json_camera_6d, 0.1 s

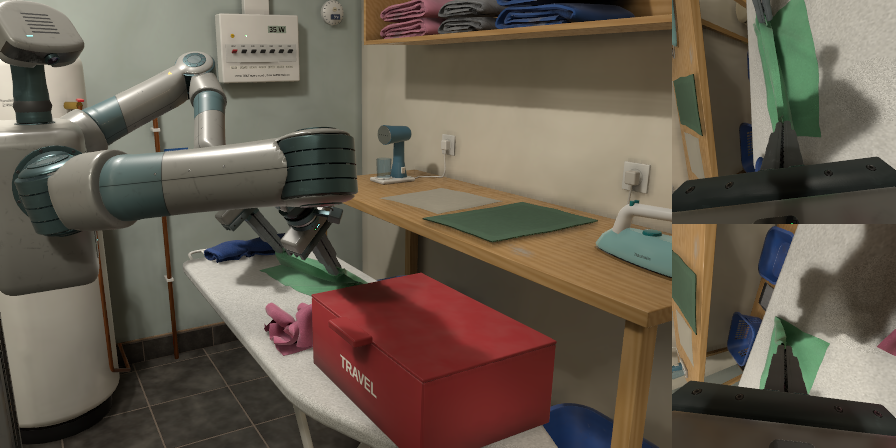R -6 96 1324, 34 63 70, -53 74 -41, 2. L -140 55 1476, 57 71 41, -63 70 -33, 2. Base. Camera 1369, -2 -97 -25
{"right": {"position": [-0.006, 0.096, 1.324], "rotation": [0.776, 0.233, -0.586, -0.532, 0.740, -0.412], "gripper": 0.002}, "left": {"position": [-0.140, 0.055, 1.476], "rotation": [0.526, 0.071, -0.848, -0.630, 0.702, -0.332], "gripper": 0.002}, "base": [0.000, 0.000, 0.000]}

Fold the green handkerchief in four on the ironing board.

{"right": {"position": [-0.008, 0.100, 1.323], "rotation": [0.776, 0.233, -0.586, -0.532, 0.740, -0.411], "gripper": 0.000}, "left": {"position": [-0.144, 0.061, 1.474], "rotation": [0.526, 0.072, -0.848, -0.630, 0.702, -0.331], "gripper": 0.001}, "base": [0.000, 0.000, 0.000]}
